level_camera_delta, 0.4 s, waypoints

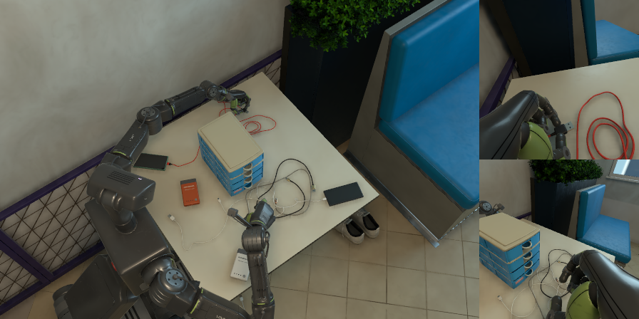R 6 1557 699, -33 86 38, 66 -8 75, 11, tips 18 28 107, 18 66 108, 6 43 74, -10 40 66, -21 39 60. L -21 1782 1289, 33 89 -30, -67 0 -74, 4, tips 18 -33 106, 18 -59 108, 6 -44 66, -10 -42 59, -21 -41 53. Base. Camera 1812, -2 86 50, 100 2 0

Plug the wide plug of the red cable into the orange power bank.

R495497496500500499501t500500500i500500500m500500500r500500500l500500499 L496495498500500500496t500498499i501504498m500500500r500500499l500500500 B418479522
